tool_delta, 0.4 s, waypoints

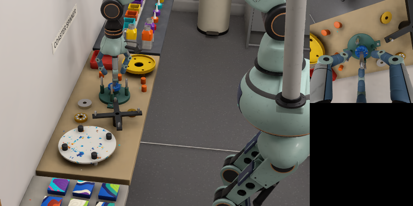R -121 944 1520, -1 100 -1, -79 -1 -62, 54, tips 0 -35 147, 30 18 146, -30 18 147. Base. Camera 1840, 1 57 82, 100 -2 0

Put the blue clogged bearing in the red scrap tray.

R500500546500500500501t500500500i500500500m500500500 B500500500
